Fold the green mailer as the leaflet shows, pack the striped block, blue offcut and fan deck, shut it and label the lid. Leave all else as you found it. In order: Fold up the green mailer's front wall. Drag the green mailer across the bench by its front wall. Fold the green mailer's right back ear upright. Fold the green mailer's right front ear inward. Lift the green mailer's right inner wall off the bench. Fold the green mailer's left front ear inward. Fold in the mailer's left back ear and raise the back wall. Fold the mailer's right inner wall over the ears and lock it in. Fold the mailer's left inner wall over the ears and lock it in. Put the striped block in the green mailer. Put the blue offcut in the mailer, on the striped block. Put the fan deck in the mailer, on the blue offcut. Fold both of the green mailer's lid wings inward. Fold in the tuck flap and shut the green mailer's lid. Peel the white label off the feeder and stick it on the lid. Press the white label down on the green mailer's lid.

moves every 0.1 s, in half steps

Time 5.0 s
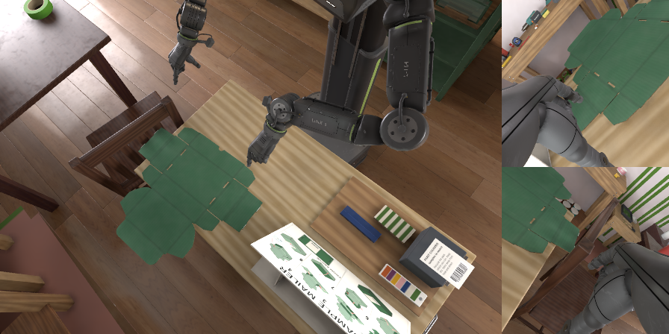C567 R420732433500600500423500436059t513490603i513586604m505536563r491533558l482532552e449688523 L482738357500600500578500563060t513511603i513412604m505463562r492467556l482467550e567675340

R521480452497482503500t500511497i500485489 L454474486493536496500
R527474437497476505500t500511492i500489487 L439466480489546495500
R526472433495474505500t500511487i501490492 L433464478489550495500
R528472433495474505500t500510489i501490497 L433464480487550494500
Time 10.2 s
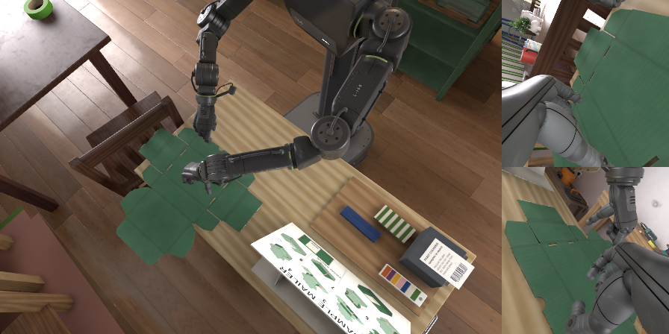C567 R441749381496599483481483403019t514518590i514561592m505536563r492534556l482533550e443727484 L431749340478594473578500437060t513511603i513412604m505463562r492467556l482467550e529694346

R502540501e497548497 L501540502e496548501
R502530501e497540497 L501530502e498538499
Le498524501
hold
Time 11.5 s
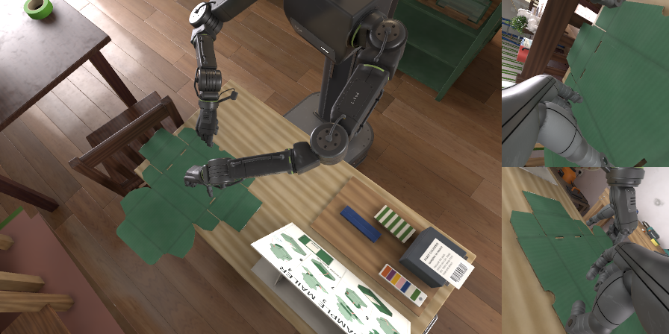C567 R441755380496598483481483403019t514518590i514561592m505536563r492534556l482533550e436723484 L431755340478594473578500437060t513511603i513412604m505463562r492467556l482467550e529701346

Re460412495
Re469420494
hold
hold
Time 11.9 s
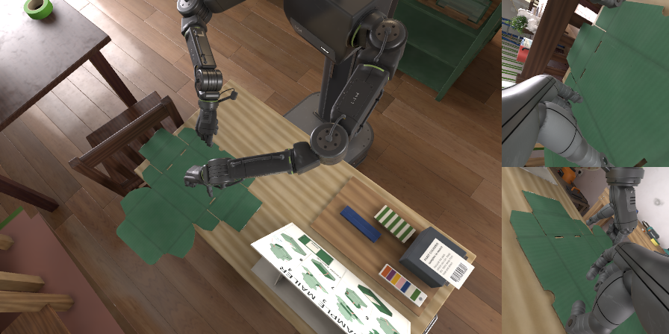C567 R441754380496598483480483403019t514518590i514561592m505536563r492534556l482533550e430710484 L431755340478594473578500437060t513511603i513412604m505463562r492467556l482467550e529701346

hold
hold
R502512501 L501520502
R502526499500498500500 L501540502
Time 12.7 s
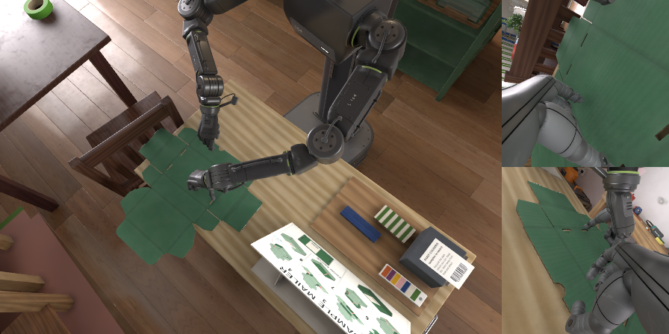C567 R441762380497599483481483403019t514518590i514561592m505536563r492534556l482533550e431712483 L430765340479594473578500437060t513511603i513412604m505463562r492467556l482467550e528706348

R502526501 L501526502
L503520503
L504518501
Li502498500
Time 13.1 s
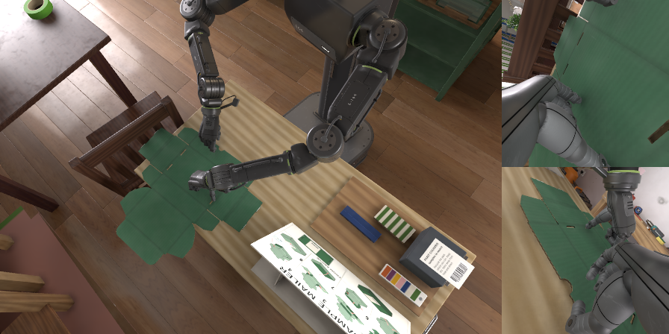C567 R441764380497598482481482403019t514518590i514561592m505536563r492534556l482533550e431714483 L430766340478594473578501437061t510511603i510412604m505463562r492467556l482467550e527708349

hold
Lt503499501i503498500
Lt504499501i504498500
hold
Lt504499501i505499500
R499500498
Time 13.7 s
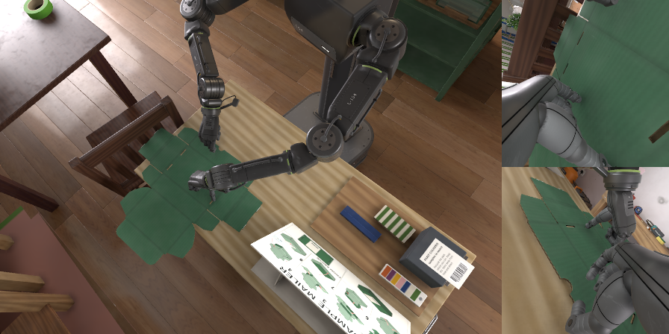C567 R441765380497598482481482403019t514518590i514561592m505536563r492534556l482533550e431714483 L430766340478594473578500437062t511511603i511411603m505463562r492467556l482467550e527708349

Lt504498501i505499500
R499500498 Lt505499501
R499500498 Li505500501
Li505500501
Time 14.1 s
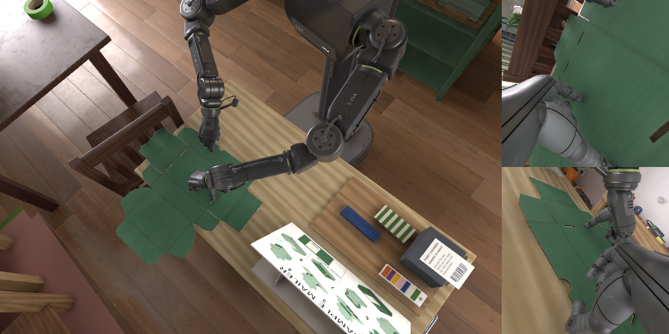C567 R441765380497598482481482403019t514518590i514561592m505536563r492534556l482533550e431714483 L430766340478594473578500437062t512511603i512410603m505463562r492467556l482467550e527708349

Lt505498501
Li505500501
R501506498498500499500 L504518501t505498501
R502516499494500500500 L504520501499502496500
R502522501491500502500 L504522501i506501501
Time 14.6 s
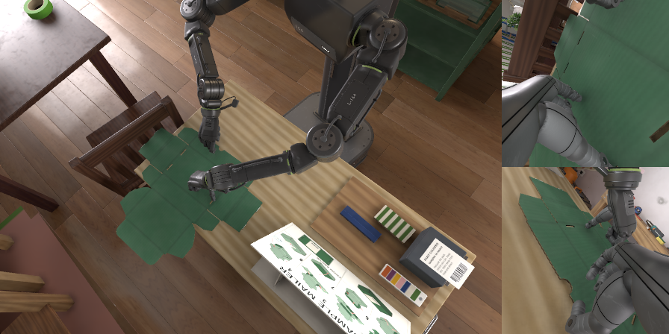C567 R441765380497598481481481404019t514518590i514561592m505536563r492534556l482533550e432715483 L430766340478594473578500437062t512511603i512410603m505463562r492467556l482467550e527708349

R502520501489500503500 L501524502t506498501
R499514498486500505500 L501524502499500496500i506502501
R494506492484500504500
R489502489483500502500
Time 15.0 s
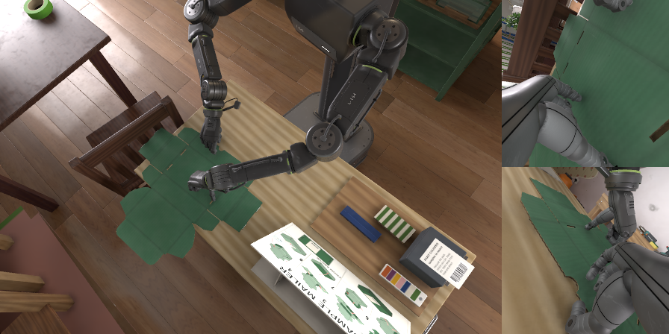C567 R441768379495596474482473405019t514518590i514561592m505536563r492534556l482533550e433719485 L430766340478594473578500437062t512511603i512410603m505463562r492467556l482467550e526708350

R485502488485500502500 Li506503502
R487504488489500501500
R490506491t499501500 Li507503502
R492502492496502501500 Lt507498501i507503501
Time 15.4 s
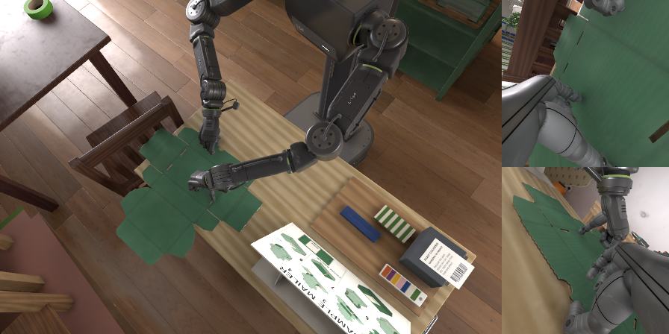C567 R439767378494594468482467407020t516516591i514561592m505536563r492534556l482533550e434720486 L430766340478594473578500437062t512511603i511410603m505463562r492467556l482467550e526708350

R492492492491502502500t497503500 L502524501i508503501
R492482492489500503500t496503500 Lt507497501
R490470489487500503500t496505499 Li508504502
R490470489489500501500t495506498 Lt507497501i508505502
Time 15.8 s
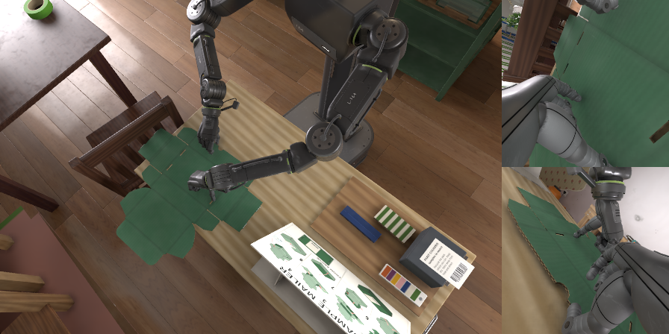C567 R439764377493593463482462409023t516514592i514561592m505536563r492534556l482533550e435721487 L430766340478594473578500438062t512511603i512410603m505463562r492467556l482467550e526708350

R492478490t495508497 L504524501499502496500t507496501i508507503
L504522501501502496500i508509503
Rt495510496 L506520502501502498500t507496502i508510504
Rt495511496 L506520502t508495502i509512504
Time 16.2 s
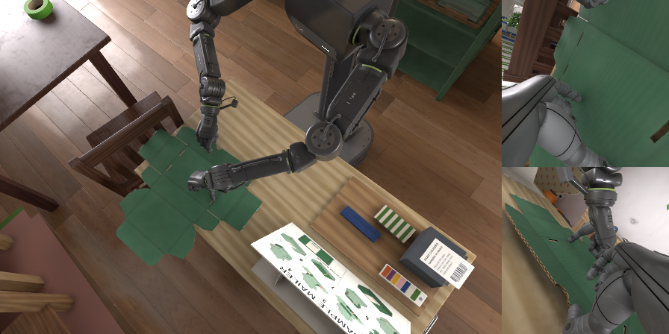C567 R438762377493592461482460410023t515513592i514561592m505536563r492534556l482533550e434721488 L430766340478594473578501438063t512512602i512411603m505463562r492467556l482467550e526708350

Rt496512496 L506520502501502498500i509513504
Rt501501500 Lt507494502i508513504
Rt503496502
Rt503495502
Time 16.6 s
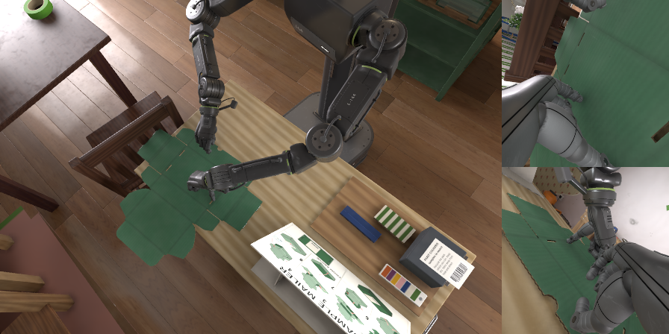C567 R438762376493592460482460410015t512522590i514561592m505536563r492534556l482533550e434721487 L430766340477594473578501438062t513512603i513412604m505463562r492467556l482467550e527708349

Lt506493502
R503502505506498500500 Li507513503
R508504515517498498500t500499500 L506522502500502494500
R513506520526496497500 L506524502498502493500t506492502
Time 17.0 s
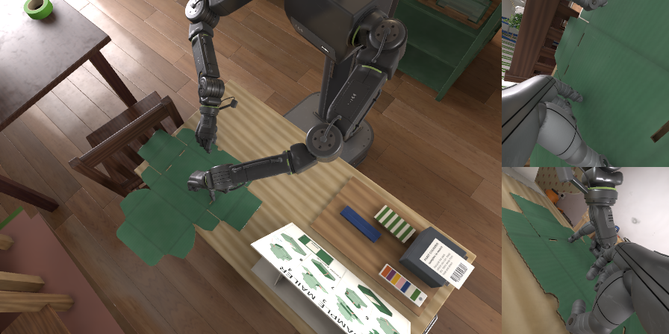C567 R438762377493593463483463409018t514519590i514561592m505536563r492534556l482533550e434720487 L430766340477594473578501438062t513512603i513411604m505463562r492467556l482467550e527708349

R513504520526496497500 Lt506492503
R508510515519498497500
R504518507 L506524502498502493500
R500528500 Lt506492503
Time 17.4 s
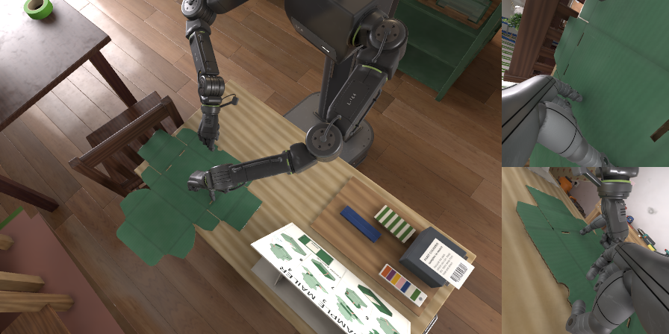C567 R440764380495597475483474405018t514518590i514561592m505536563r492534556l482533550e432716486 L430766340477594473578501437062t513511603i513411604m505463562r492467556l482467550e527708349

R499532498e504508493
R494528492498500499500
R490516489492500500500
R487506486487500501500 Lt505492503
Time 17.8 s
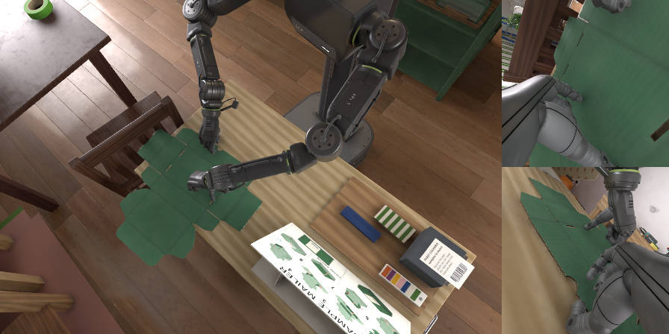C567 R440768379495596474483473405018t514518590i514561592m505536563r492534556l482533550e433717485 L430766340478594473578501437062t514511603i513411603m505463562r492467556l482467550e526708350

R486504484487500503500
R486504484489500503500
R489506489491500502500 Li508514504
R490502489
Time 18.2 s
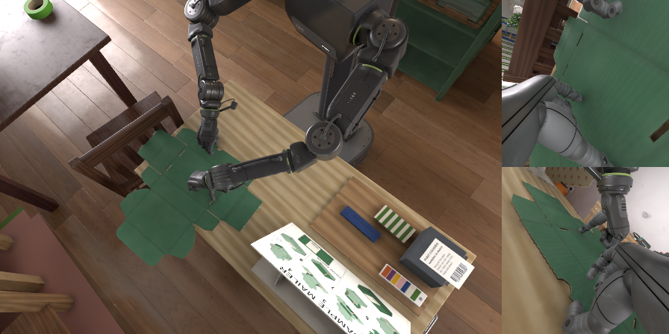C567 R438767378494595468484467407021t517516591i514561592m505536563r492534556l482533550e433719485 L430766340478594473578500437062t513511603i512411603m505463562r492467556l482467550e526708350

R492494490491500502500t496503500 Lt505491503
R491482487489500503500t495504499
R489472487487500503500
R491470487487500501500t494508497 Li509514504
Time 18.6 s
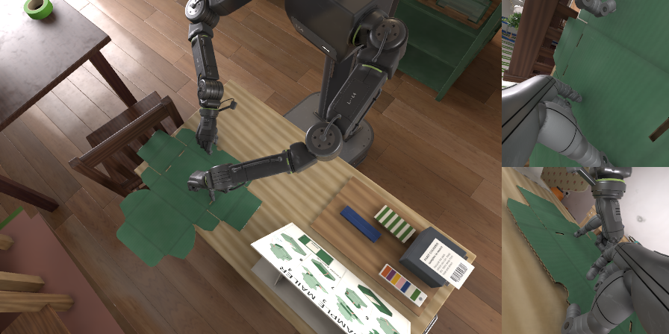C567 R437765377494593464484463408024t516513593i514561592m505536563r492534556l482533550e434720487 L430766340478594473578500438061t512511603i512411604m505463562r492467556l482467550e526708350

R492480490491500502500 L505522503499502496500
Rt494510496
Rt495511496 L508520502501502496500t506491503
Rt496512495
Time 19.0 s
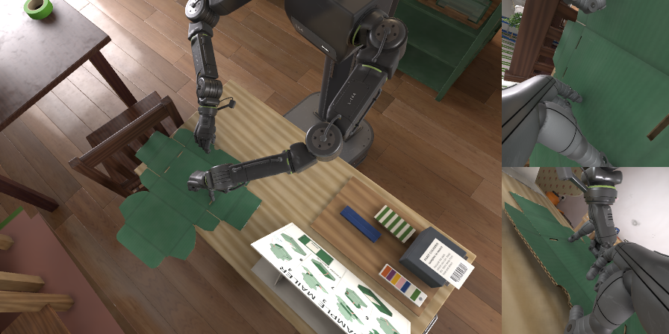C567 R437762376493592461484460410023t513513592i514561592m505536563r492534556l482533550e434720487 L430766340477594473578501438061t512511603i512412604m505463562r492467556l482467550e527708350

Rt497513495
Rt498511496 Li509513503
Rt503498502
R502498501t503494503 Lt507492502
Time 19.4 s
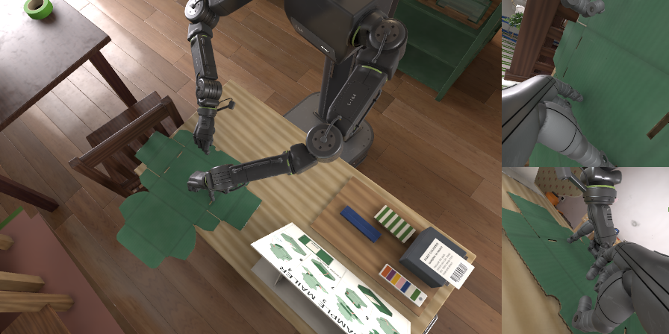C567 R436762375493591460484460410012t511524588i514561592m505536563r492534556l482533550e434720487 L430766340477594473578501438060t512510603i514411604m505463562r492467556l482467550e527708349

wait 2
L505520503i507513503
hold
L505522503499502496500i506513503
hold
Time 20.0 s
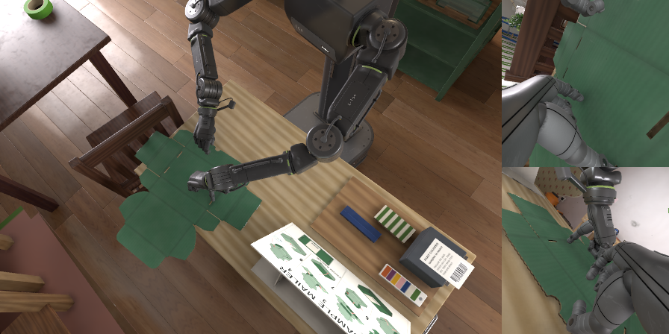C567 R437762375493591460484460410018t513519590i514561592m505536563r492534556l482533550e434720487 L430766340477594474578502438061t512511603i514412604m505463562r492467556l482467550e527708349

Li505513504
Lt508492503
Li505513503
hold
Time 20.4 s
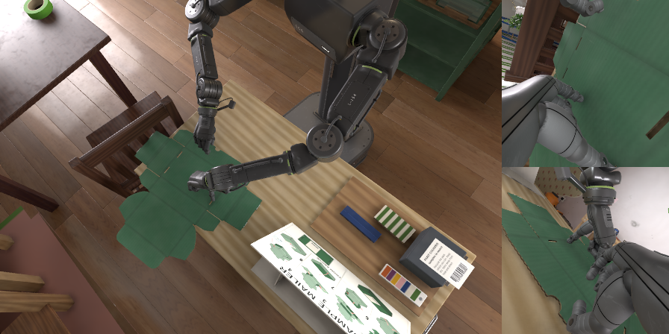C567 R437762375493591460484459410018t513519590i514561592m505536563r492534556l482533550e434720487 L430766340477594474578502437060t512510603i514412604m505463562r492467556l482467550e527708349

R502500499502500499500
R520502493511504497500 Li505513503
R540504490519508497500
R553506487524510496500 L505524503t509492502
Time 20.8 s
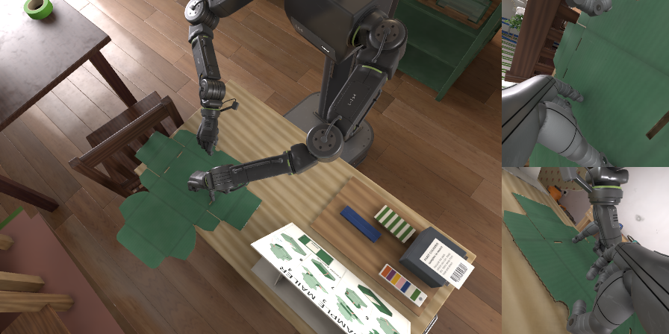C567 R440762374493594467481466408018t513519590i514561592m505536563r492534556l482533550e434720485 L430766340477594474578502437060t512510603i514412604m505463562r492467556l482467550e527708349

R551508487522508496500 Li504513503
R543506487518506496500
R535508487511504497500
R526514486 L504524501
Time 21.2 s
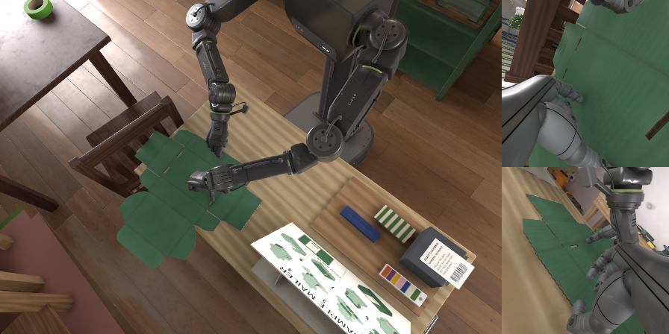C567 R447763373494597476477475406018t513519590i514561592m505536563r492534556l482533550e435720478 L430766340477594474578502437061t511511603i513412604m505463562r492467556l482467550e527708349

R518522486500502500500 Lt511492502
R512526487496500501500e509514488
R505524489493500502500
R499518487491500502500
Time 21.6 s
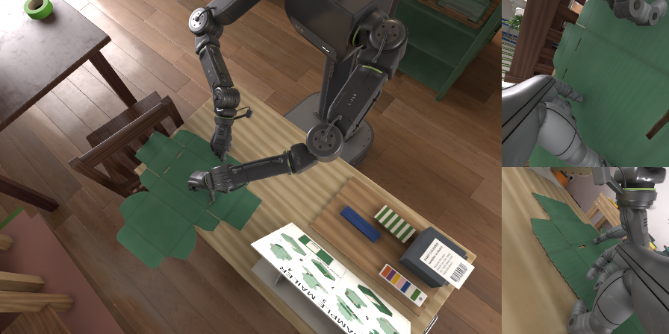C567 R450768370493596474477473406018t513519590i514561592m505536563r492534556l482533550e437723476 L430766340477594474577502437061t512511603i513412604m505463562r492467556l482467550e527708349

R493508486489500501500
R490504485489500503500
R486504484489500503500t501500500
R489506487 Lt512491502
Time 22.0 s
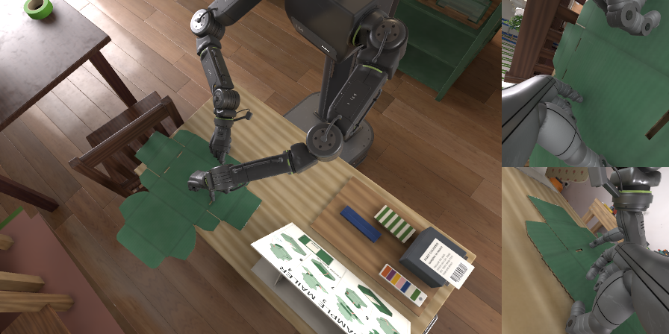C567 R449767368492595469478468408020t515517591i514561592m505536563r492534556l482533550e438725476 L430766340477594474578502437061t511511603i513412604m505463562r492467556l482467550e527708350

hold
L504524501t512492502
Lt512493502
Rt498503500 Lt513494501
Rt498503499
Rt498504499
Rt497505499 Lt512494501
hold
Rt497506499 Lt512495501
Rt497507499 Lt511495501
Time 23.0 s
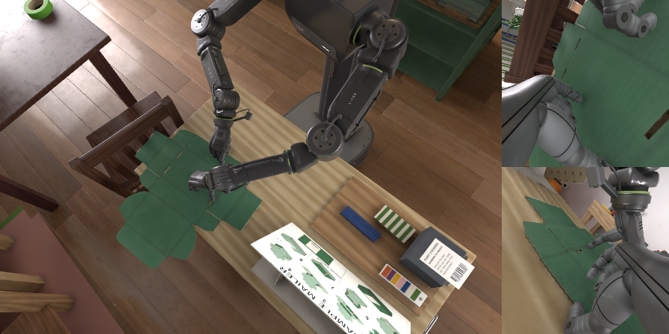C567 R449767368492594468477467408021t514515591i514561592m505536563r492534556l482533550e438725475 L430766340477594473578501437061t511511603i512412604m505463562r492467556l482467550e527709350

Lt511496501
Rt497508499 Lt510496501
Rt497508498 Lt509496501i506513504
Lt508496500
Rt498509498 Lt507496500
Rt498510498 Lt508497500
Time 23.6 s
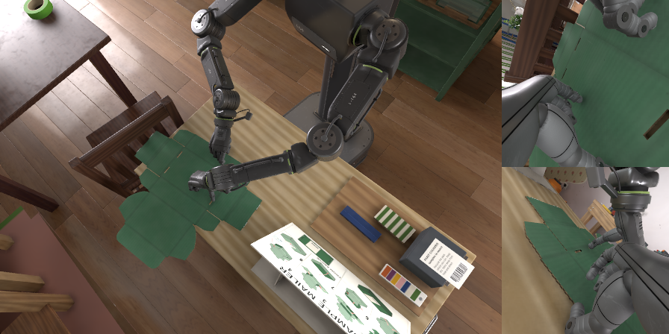C567 R449767368492594468477467408021t514515591i514561592m505536563r492534556l482533550e438725475 L430766340477594473578501437060t510510602i512412604m505463562r492467556l482467550e527709350

Lt507497500i507513503
Rt498511498 Lt504496501
Lt506496501
hold
hold
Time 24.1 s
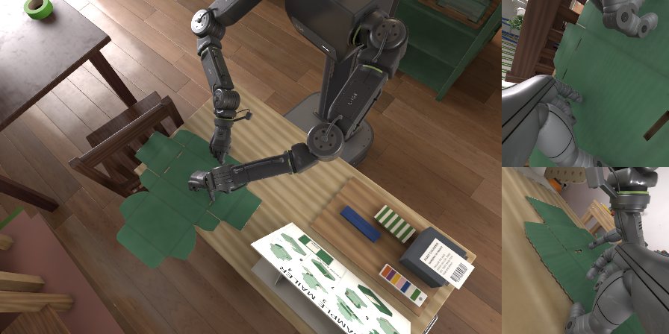C567 R449767368492594468477467408021t514515591i514561592m505536563r492534556l482533550e438725475 L430766340476594474578503437060t510511602i512412604m505463562r492467556l482467550e527709349

hold
Rt497511498 Lt502496501
Lt505496501
hold
Rt497511499 Lt505496501i508513503
Lt504496502
Lt506496502
hold
Lt504496501
hold
Lt506496501
Lt504496501
hold
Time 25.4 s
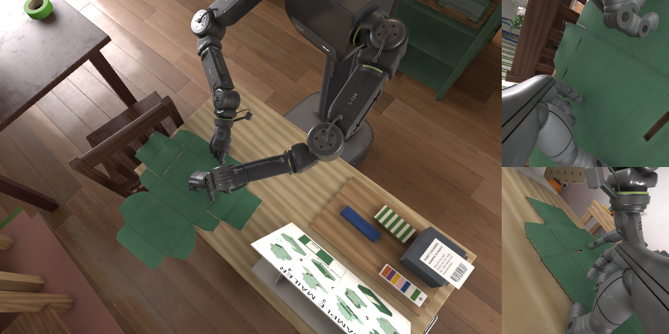C567 R449767368492594468477467408021t514516591i514561592m505536563r492534556l482533550e438725475 L430766340476594474578503438060t510511601i512412604m505463562r492467556l482467550e527709349

Lt506496501
hold
Li508513504
Li509513504
Lt505496502
hold
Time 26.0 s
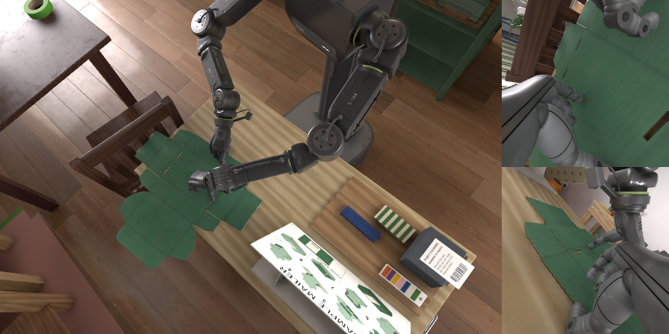C567 R449767368492594468477467408021t514516591i514561592m505536563r492534556l482533550e438725475 L430766340476594474578503438060t510511602i512412604m505463562r492467556l482467550e527709349

Lt502496501
hold
Rt498510499
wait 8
Li510513503
hold
Rt499510499
hold
hold
hold
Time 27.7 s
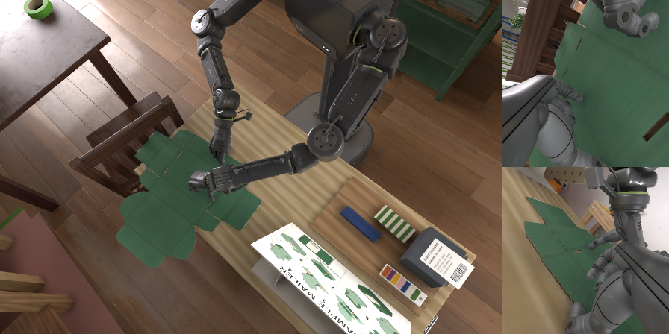C567 R449767368492594468477467408020t514516591i514561592m505536563r492534556l482533550e438725475 L430766340476594474578503438060t510510601i513412604m505463562r492467556l482467550e527709349

Rt499509499
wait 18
R491506494 L504520501
R491502494 L504518501
R492498492496500501500 Li509513503
R493494494t498509499
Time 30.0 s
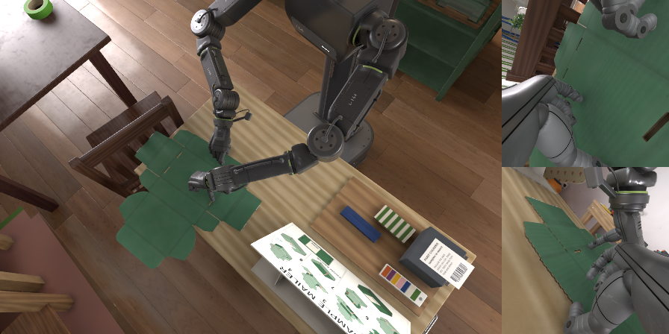C567 R448767368492594468477467408021t515515591i514561592m505536563r492534556l482533550e438725475 L430766340476594474578503438060t510510601i513412604m505463562r492467556l482467550e527709349

R493488494493500502500
R493484494493500502500
R493482494493500502500t497510498 Li508513504
R491480494493500502500
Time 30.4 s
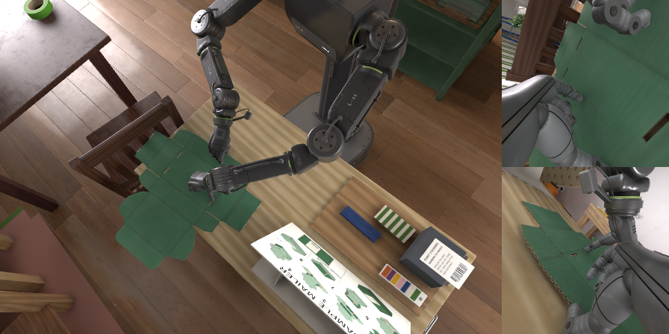C567 R448765367491593465477464410022t515514592i514561592m505536563r492534556l482533550e438725476 L430766340476594474578503438060t509510601i513412604m505463562r492467556l482467550e527709349

R492478492493500502500
R490478491493500502500
R492484492t496511497 Lt506497501
hold
